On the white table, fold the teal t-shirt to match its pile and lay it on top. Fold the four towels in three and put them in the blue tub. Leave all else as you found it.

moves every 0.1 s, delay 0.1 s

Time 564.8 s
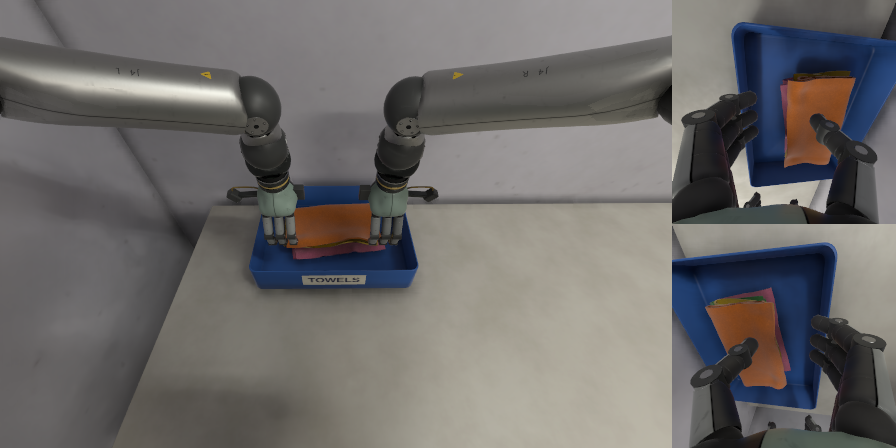C548 R531617359499599516501516401061t500460645i523539647m500539646r477539647e593519313 L474617359500599515500485599062t500541645i523461647m500461647r477461647e412519313 E500548

R515484471t500495500i500504500m500504500r500504500 L486483471t500505500i500496500m500496500r500496500
R516487471499500499500t500498500i500501500m500501500r500501500 L485487470t500502500i500499500m500499500r500499500
R516490471t500495500i500505500m500505500r500505500 L485490470t500505500i500495500m500495500r500495500e480493484
R515492471t500499500i500502500m500502500r500502500 L485492470t500502500i500498500m500498500r500498500e482494485
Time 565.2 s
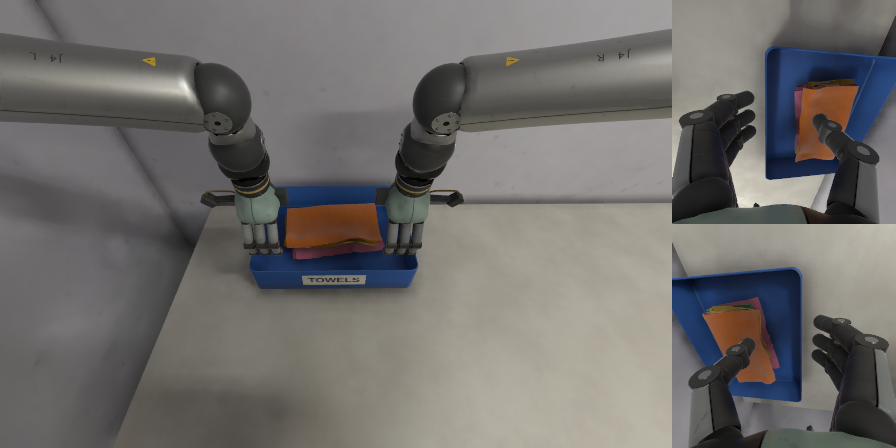C548 R538610347500599515500515401068t500456645i523542647m500542646r477542647e602515307 L467610347500599515500485599069t500544645i523458647m500458647r477458647e402515306 E500548

R515494471t500496500i500505500m500505500r500505500 L486494471499500500500t500505500i500495500m500495500r500495500e482497486
R515495473t500498500i500501500m500501500r500501500 L487496472t500502500i500498500m500498500r500498500
R514497474499500500500t500495500i500505500m500505500r500505500 L487497474t500505500i500495500m500495500r500495500
R512498477t500498500i500501500m500501500r500501500 L489497477t500502500i500498500m500498500r500498500
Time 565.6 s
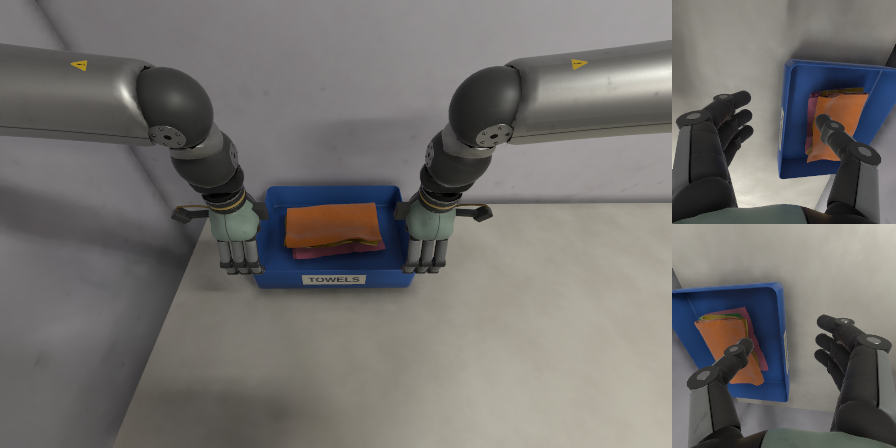C548 R544608335500599515500515401074t500453645i523546647m500545647r477546647e610514301 L461608335500599515500485599076t500548645i523454647m500454647r477454647e394514300 E500548

R510499480t500495500i500505500m500505500r500505500 L490499479t500505500i500495500m500495500r500495500
R508499483t500493500i500507500m500507500r500507500 L492500483t500507500i500493500m500493500r500493500
R505499490t500490500i500510500m500510500r500510500 L495499490t500510500i500490500m500490500r500490500
Rt500488500i500511500m500511500r500511500 Lt500513500i500489500m500489500r500489500
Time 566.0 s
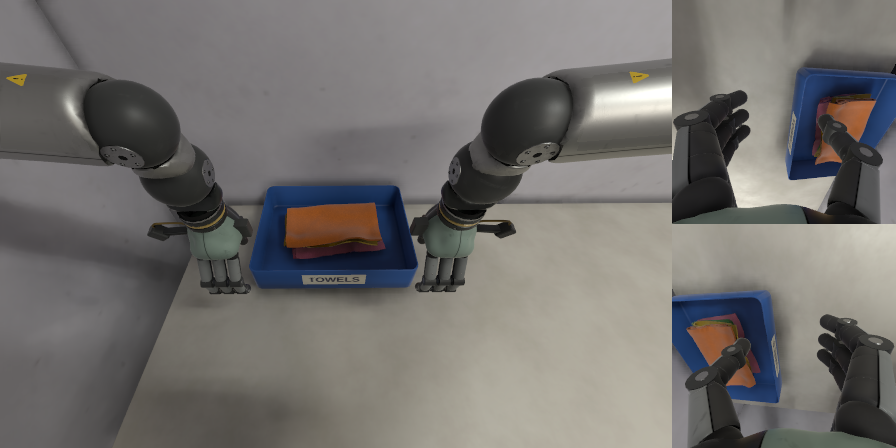C548 R548608327500599515501515401085t500448645i523551647m500551647r477551647e615515297 L457608327500599515500485599087t500553645i523448647m500448647r477448647e390515296 E500548

Rt500488500i500511500m500512500r500511500 Lt500513500i500488500m500488500r500488500
Rt500488500i500512500m500512500r500512500 Li500489500m500488500r500488500
Rt500489500i500510500m500510500r500510500 Lt500513499i500491500m500488499r500490500
Rt500489500i500510500m500511500r500508500 Lt500511499i500490500m500491499r500492500
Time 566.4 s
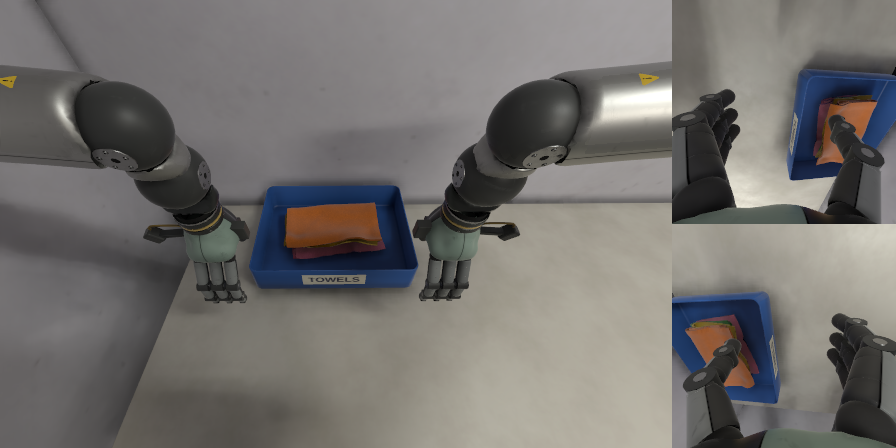C548 R548608327500599514500514401112t500435646i523565647m500565647r477565647e615515297 L457607327500599514500486599115t500566646i523434647m500433647r477434647e390515296 E500548

R500499498t500493500i500507500m500507500r500507500 Lr500494500
hold
Rt500497500
hold
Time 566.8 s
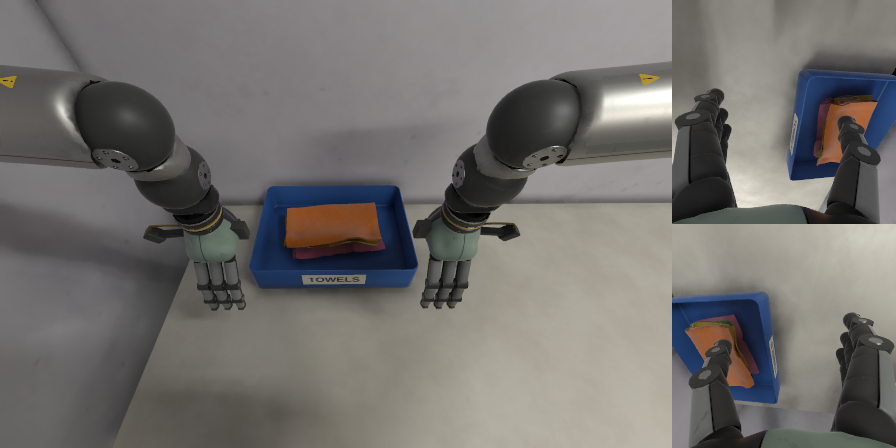C548 R548608327500599514501514401126t500427646i523574647m500574647r477574647e615515297 L457607327500599514500486599126t500575645i523426647m500426646r477426647e390515296 E500548

hold
hold
E494498
E474491
E444481
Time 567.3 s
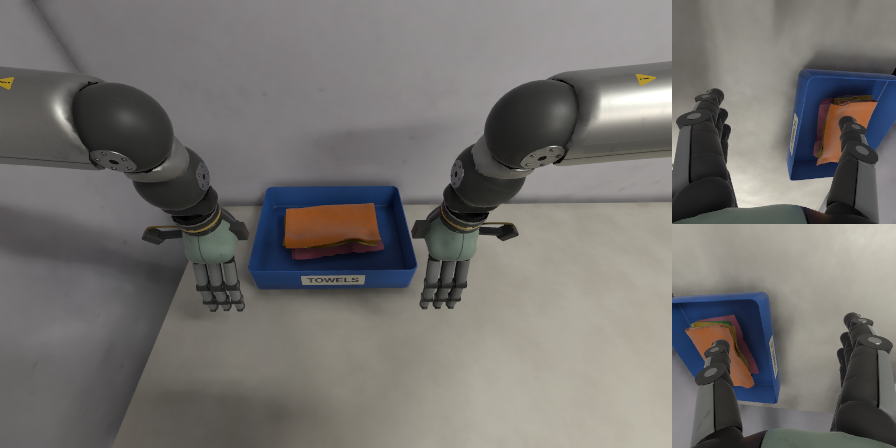C547 R545608328500599514504514401126t500424645i523574647m500574647r477574647e613515300 L454608325499599514496486599126t500576645i523426647m500426646r477426647e388515292 E498547

E411470
E382461
E362454
E351451
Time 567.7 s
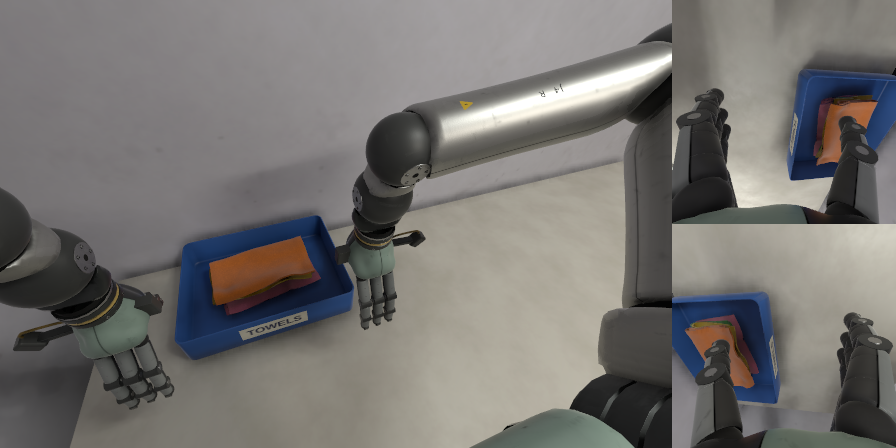C538 R500610336493599513546514413126t500424645i523574647m500574647r477574647e573518340 L419610293493599513454486587126t500576645i523426647m500426646r477426647e374517235 E472539

E352451
E364455
E386462
E418472
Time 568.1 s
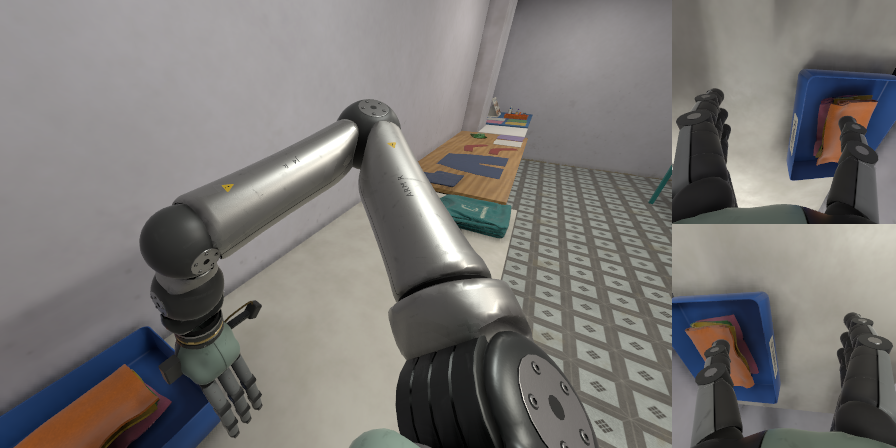C527 R442614314487599507588514455126t500424645i523574647m500574647r477574647e500521360 L400614233487599507412486545126t500576645i523426647m500426646r477426647e396521159 E438527

E452484
hold
hold
hold
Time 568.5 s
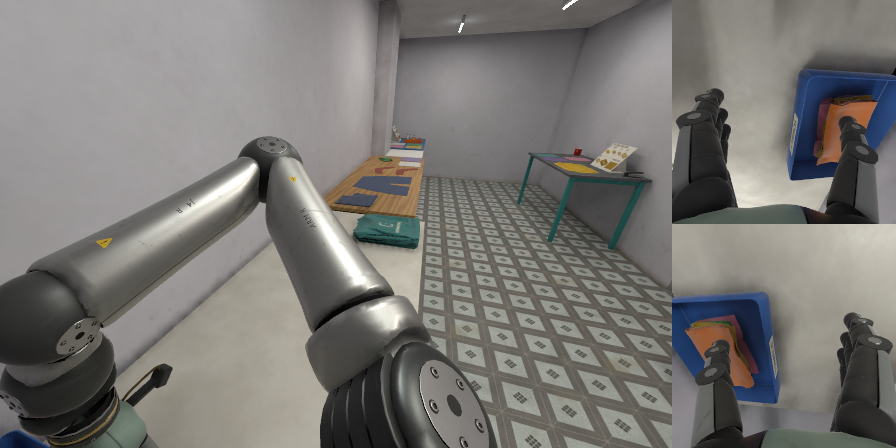C524 R430615303486599504594514470126t500424645i523574647m500574647r477574647e479522357 L401615216486599504406486530126t500576645i523426647m500426646r477426647e410522143 E428524

hold
hold
hold
hold
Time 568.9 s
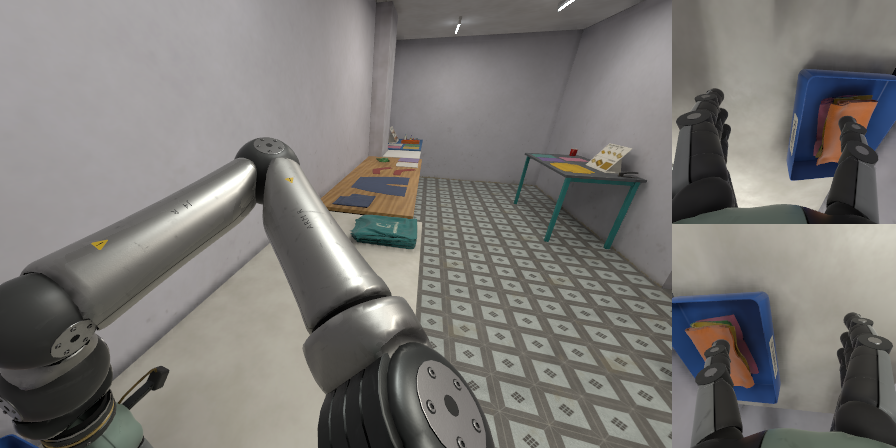C524 R429615303486599504594514470126t500424645i523574647m500574647r477574647e479522357 L401615216486599504406486530126t500576645i523426647m500426646r477426647e410522142 E428524

hold
hold
hold
hold
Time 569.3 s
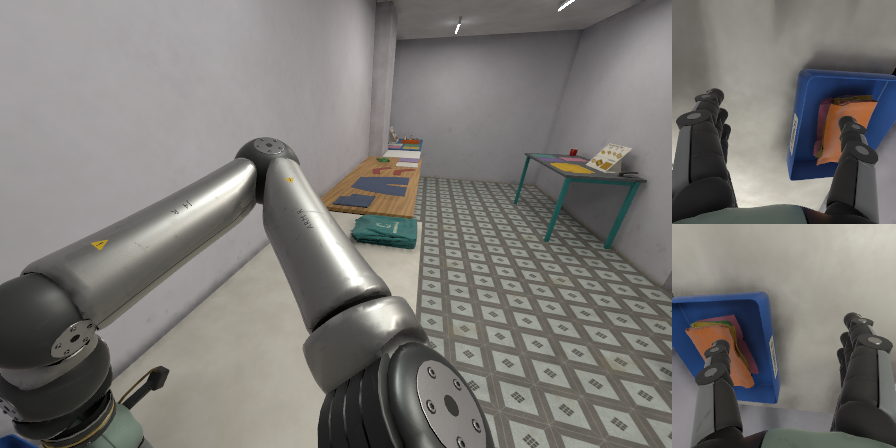C524 R429615303486599504594514470126t500424645i523574647m500574647r477574647e479522357 L401615216486599504406486530126t500576645i523426647m500426646r477426647e410522142 E428524

done
